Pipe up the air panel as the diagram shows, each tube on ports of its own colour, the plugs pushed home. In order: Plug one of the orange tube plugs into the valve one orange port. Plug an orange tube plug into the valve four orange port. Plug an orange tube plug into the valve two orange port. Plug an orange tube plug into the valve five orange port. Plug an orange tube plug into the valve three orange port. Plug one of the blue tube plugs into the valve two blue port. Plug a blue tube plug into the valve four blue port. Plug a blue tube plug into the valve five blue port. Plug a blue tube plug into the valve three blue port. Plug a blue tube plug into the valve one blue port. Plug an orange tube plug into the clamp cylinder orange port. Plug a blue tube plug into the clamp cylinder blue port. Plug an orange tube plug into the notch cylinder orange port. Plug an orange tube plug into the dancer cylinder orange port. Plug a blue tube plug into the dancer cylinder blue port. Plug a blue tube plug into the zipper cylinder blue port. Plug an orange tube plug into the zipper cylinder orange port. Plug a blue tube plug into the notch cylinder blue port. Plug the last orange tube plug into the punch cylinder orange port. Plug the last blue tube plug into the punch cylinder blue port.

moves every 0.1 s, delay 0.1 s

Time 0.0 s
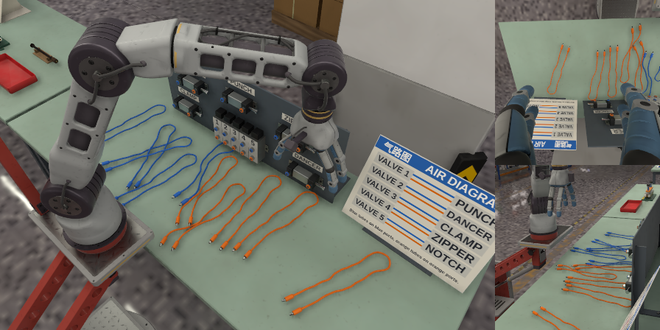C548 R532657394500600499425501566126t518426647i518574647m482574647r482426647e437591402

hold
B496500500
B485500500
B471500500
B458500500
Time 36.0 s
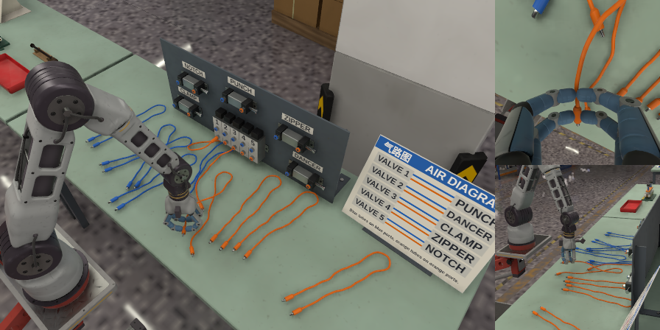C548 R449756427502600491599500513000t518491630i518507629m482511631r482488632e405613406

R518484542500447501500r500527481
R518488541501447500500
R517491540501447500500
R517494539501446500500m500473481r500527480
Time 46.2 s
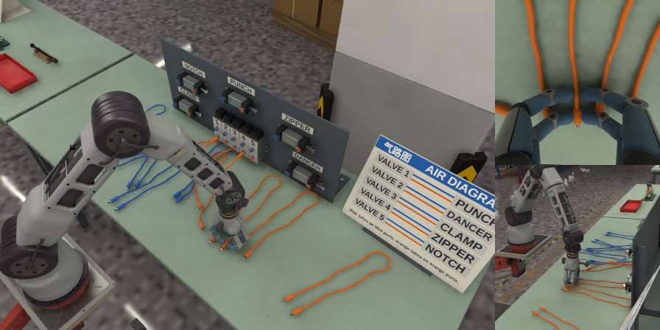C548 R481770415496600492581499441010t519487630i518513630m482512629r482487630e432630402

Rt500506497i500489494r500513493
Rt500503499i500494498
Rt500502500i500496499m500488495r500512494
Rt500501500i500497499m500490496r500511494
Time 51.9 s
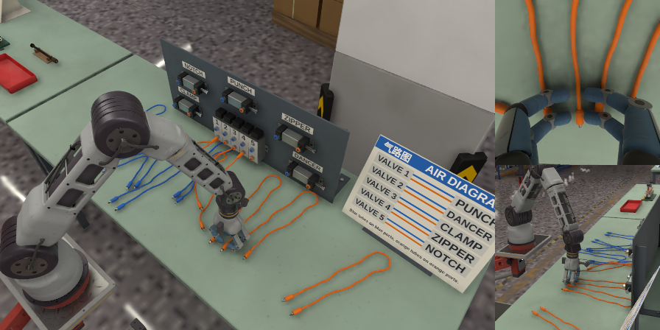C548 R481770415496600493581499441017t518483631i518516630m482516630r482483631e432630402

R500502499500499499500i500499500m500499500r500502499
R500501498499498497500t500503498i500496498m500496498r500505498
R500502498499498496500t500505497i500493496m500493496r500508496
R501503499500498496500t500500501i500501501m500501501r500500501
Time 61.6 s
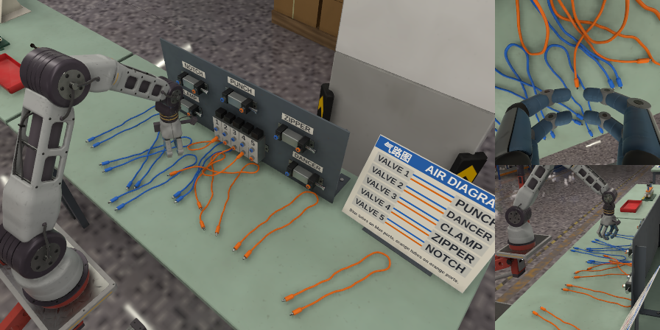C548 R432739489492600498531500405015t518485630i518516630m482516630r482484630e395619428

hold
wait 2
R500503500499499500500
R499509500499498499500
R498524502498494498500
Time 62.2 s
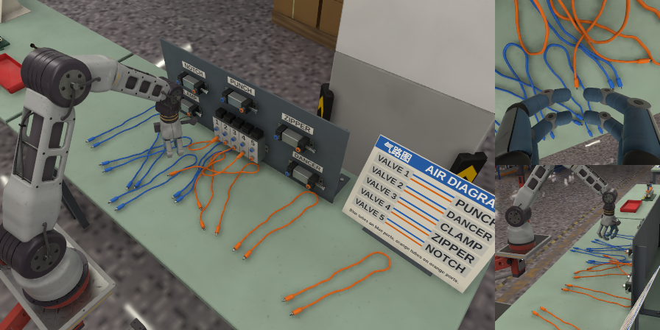C548 R432741489493600497533499406015t518485630i518516630m482516630r482484630e396620429

R497538503497490497500
R497548504497489497500
R498548503498491497500
R499541501499495498500
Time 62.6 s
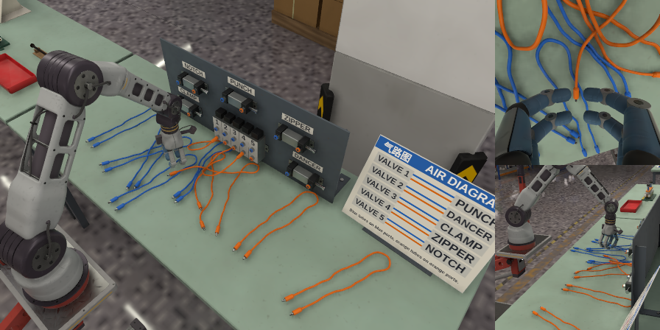C548 R431757490497600492545494411015t518485630i518516630m482516630r482484630e398626437

R499531500
R499521500
R500513500500500500500
R500506500
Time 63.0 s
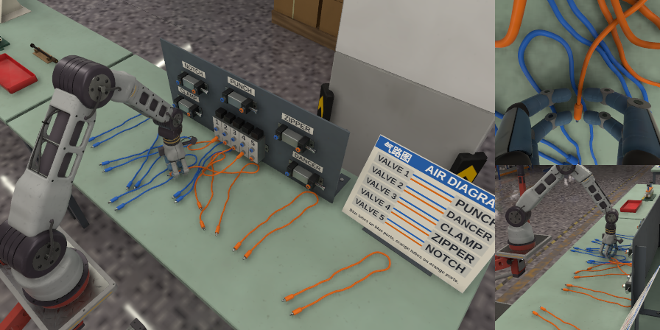C548 R431770490498600491547493412015t518485630i518516630m482516630r482484630e401634444

R500503500
hold
hold
hold
hold
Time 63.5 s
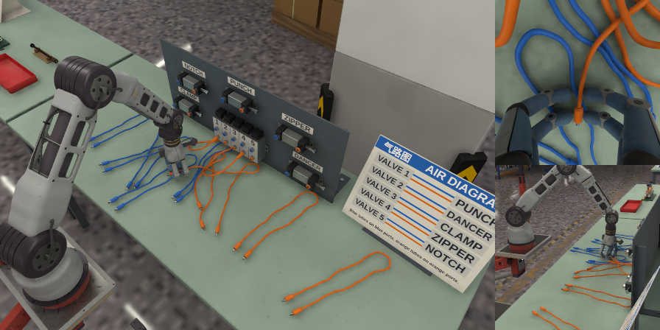C548 R431770490498600491547493412015t518485630i518516630m482516630r482484630e401634445

hold
R499500499m500499501
hold
hold
R500501500
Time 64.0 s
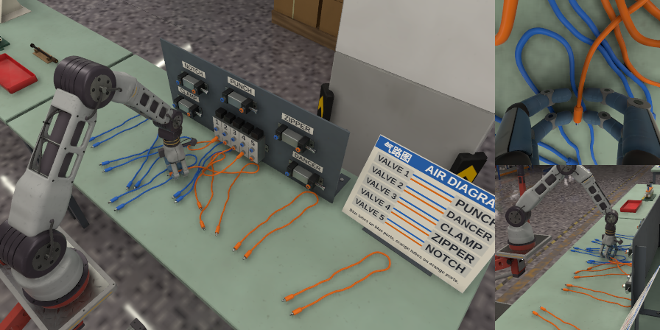C548 R431770490498600491547493412015t518485630i518516630m482515631r482484630e401634445

hold
Rt500501500i500498500m500498500r500502500
Rt500505500i500495500m500496500r500505500
Rt500501500i500499500m500499500r500501500
Rt500502499i500496498m500495498r500504498
Rt500505497i500491495m500490495r500509495
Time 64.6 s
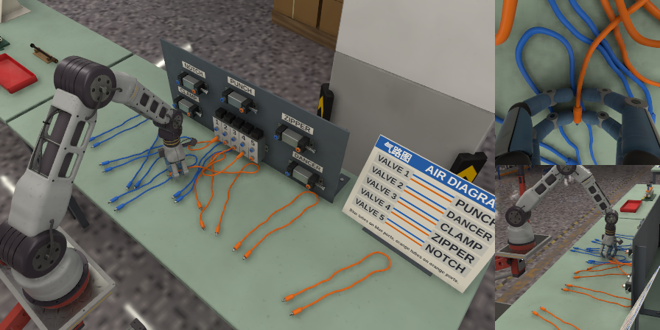C548 R431770490498600491547493412009t518488630i518513631m482513631r482487631e401634445

Rt500509495i500487492m500485492r500514492
Rt500506497i500491495m500489494r500511494
Rt500505498i500492496m500488494r500512494
Rt500506497i500491495m500487493r500513493
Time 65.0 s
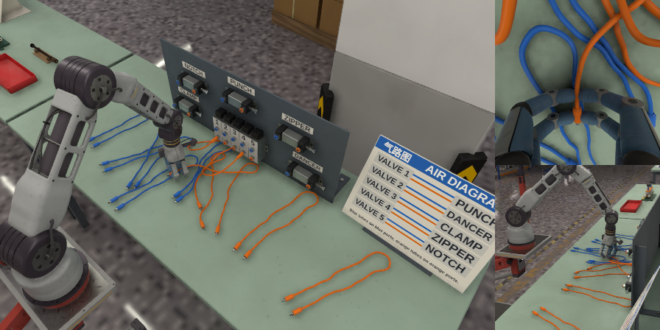C548 R431771490498600491547493412002t518491628i518509628m482511630r482488630e401634445

Ri500490495m500486493r500514493
Rt500507496i500489494m500485492r500515492
R500499500
R500496500
R501489499500498500500
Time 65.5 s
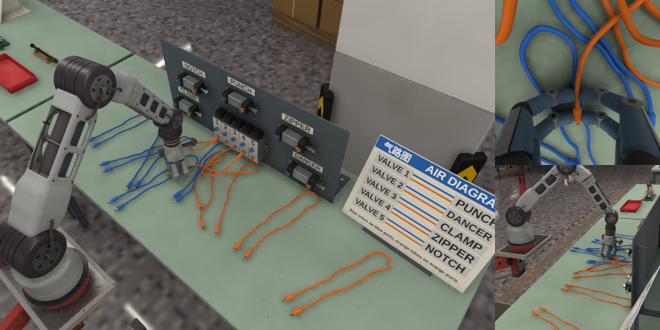C548 R431770490498600491547493412002t518491629i518509629m482511630r482488630e401634445

R502482497501497501500
R504475493502494502500
R505470488502491503500
R507470484502489503500
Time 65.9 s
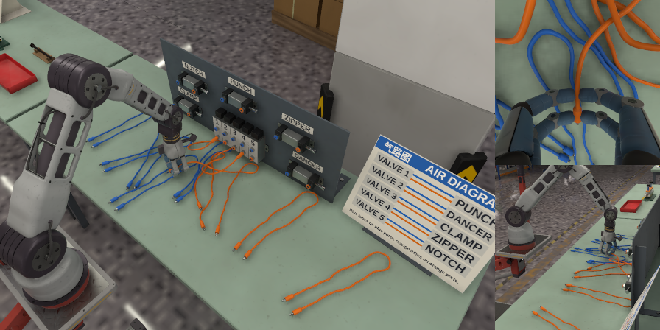C548 R431763489497600493552495415002t518491629i518509629m482511630r482488630e400630440

R509475482502489503500m500484491
R507483486501492502500
R504491492500496502500
R501497497
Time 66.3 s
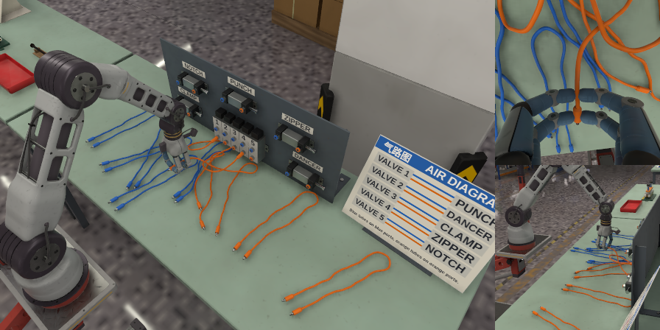C548 R434752481494600495565500424002t518491629i518509629m482511631r482488630e400622430

Ri500488494r500516491
hold
R500500500t500508496
hold
hold
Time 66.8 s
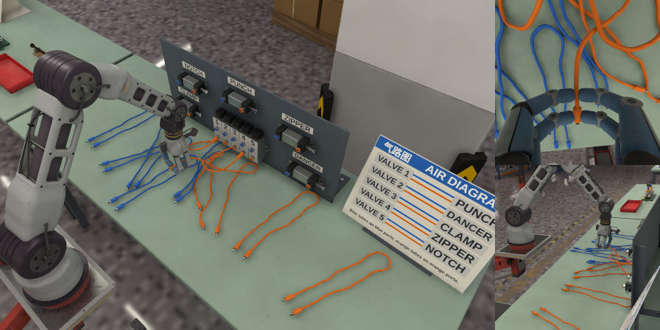C548 R435751481493600494565500424002t518491629i518508629m482511631r482488630e400622430

Ri500488493
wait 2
R500503500
R500507499
R499517499
R498527499
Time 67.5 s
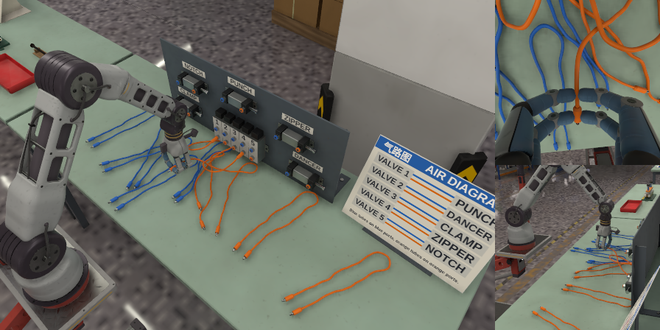C548 R435753481493600494565500424002t518491630i518508629m482511631r482488630e400623431

R498531499
R499529499
R500522499
R500515499
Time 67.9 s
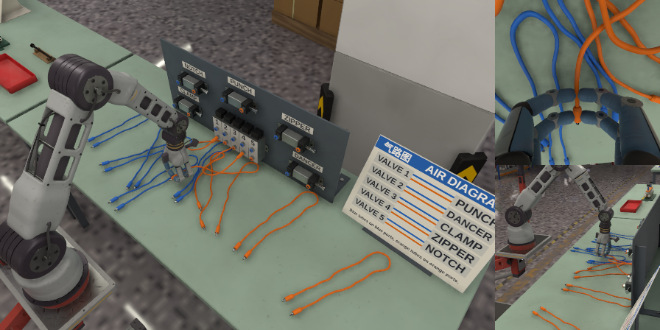C548 R434767480493600494565500424002t518491630i518508629m482511631r482488631e405630437

R500509500
R500505500
Rt500505497i500492495m500488493r500512493
Rt500498499i500501498m500497497r500503497
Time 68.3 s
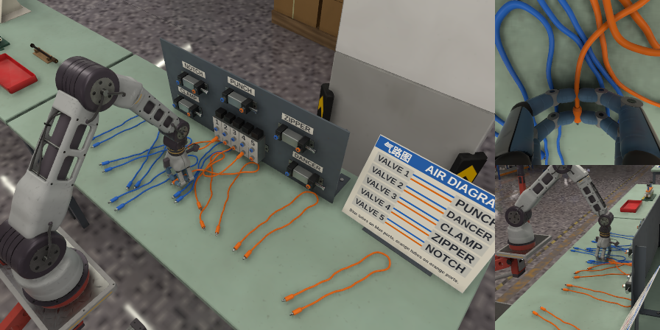C548 R434770480493600494565500424002t518491630i518508629m482511631r482488631e406631438

Rt500493501i500507501m500505500r500496500
Rt500492501i500509501m500506500r500495500
Rt500493502i500508502m500507501r500494501
Rt500497500i500504501m500504500r500497500
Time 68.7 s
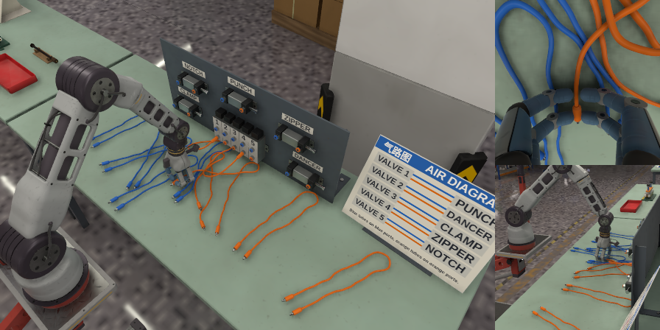C548 R434770480493600495565500424015t518484630i518515630m482515631r482485630e406631438

Rm500501500r500499500
Rt500501500
hold
hold
R500501501
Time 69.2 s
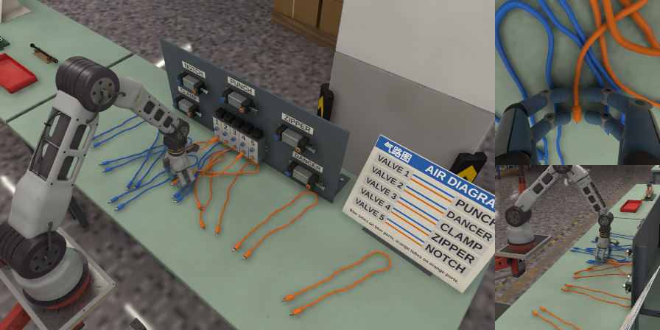C548 R434770480493600495565500424018t518483631i518517631m482517631r482483630e406631438

R501501501
R502501501
R502501502
hold
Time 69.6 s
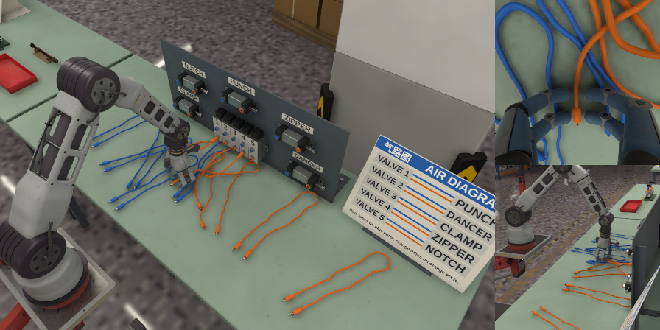C548 R434770481493600495565500424018t518483631i518517631m482517631r482483630e406632439

R501501501
R501502500
hold
R500501500
hold
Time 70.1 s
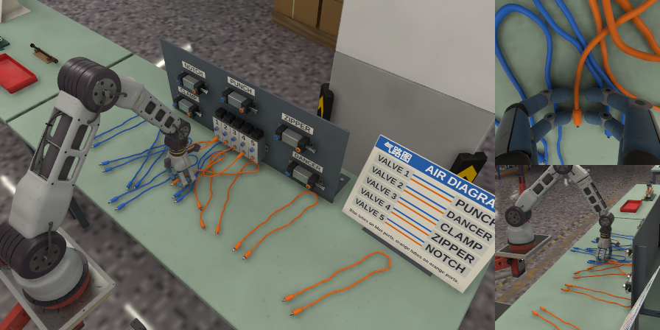C548 R435771481493600495565500424018t518483631i518517630m482517631r482483630e406632439

hold
Rt500503500i500497500m500497500r500503500
Rt500505500i500495500m500495500r500505500
Rm500495500
Rt500504500i500495500m500495500r500505500
